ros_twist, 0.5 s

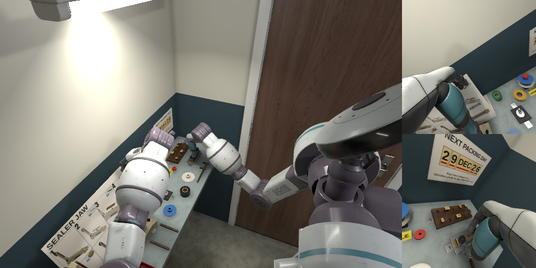R 619 -508 953, 0 -1 -100, 58 -81 0, 19, tips 21 30 153, 23 85 155, 9 54 91. L 687 -95 1151, 0 0 -100, -100 0 0, 119, tips 21 14 152, 30 -130 154, 6 -130 154. Base. Camera 224 475 1884, 26 -75 -60, -94 -34 1

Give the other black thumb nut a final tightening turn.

right_twist: {linear: {x: -0.060, y: 0.044, z: 0.113}, angular: {x: 0.00, y: 0.00, z: 0.00}}
right_gripper: {position: 0.019}
right_thumb: {thumb_x: 0.000, thumb_y: 0.000, thumb_z: 0.000}
right_index: {index_x: 0.000, index_y: 0.000, index_z: 0.000}
right_middle: {middle_x: 0.000, middle_y: 0.000, middle_z: 0.000}
left_twist: {linear: {x: 0.000, y: 0.000, z: 0.000}, angular: {x: 0.00, y: 0.00, z: 0.00}}
left_gripper: {position: 0.119}
left_thumb: {thumb_x: 0.000, thumb_y: 0.000, thumb_z: 0.000}
left_index: {index_x: 0.000, index_y: 0.000, index_z: 0.000}
left_middle: {middle_x: 0.000, middle_y: 0.000, middle_z: 0.000}
cmd_vel: {linear: {x: 0.000, y: 0.000}, angular: {z: 0.000}}
